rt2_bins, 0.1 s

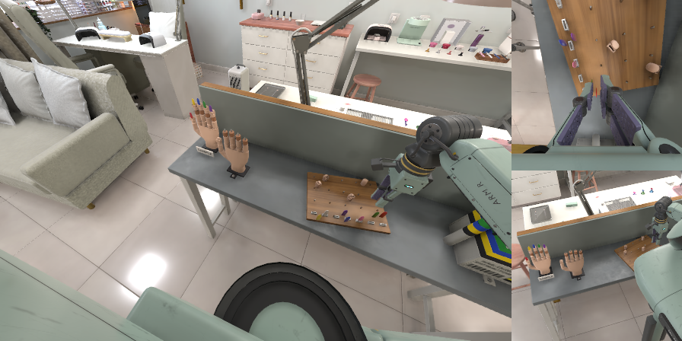R 638 -218 95, 0 1 -100, 100 -3 0, 12. Base. Camera 229 27 565, 62 23 -75, 35 -93 0

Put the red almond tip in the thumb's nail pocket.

0 127 121 122 128 128 128 230 128 128 128
